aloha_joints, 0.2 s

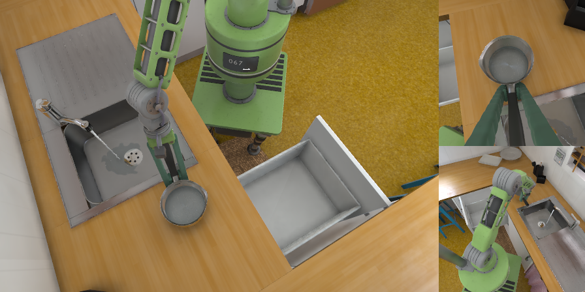R joints 17 41 95 -155 -32 -69, 743 -137 973, 31 14 -94, 51 -86 5, 20. Torso joints 46. Camera 957 47 1788, -39 -7 -92, -16 99 -1
[0.305, 0.716, 1.650, -2.699, -0.552, -1.202, 0.14, 0.046]

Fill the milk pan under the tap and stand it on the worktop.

[0.242, 0.753, 1.573, -2.684, -0.590, -1.246, 0.01, 0.046]
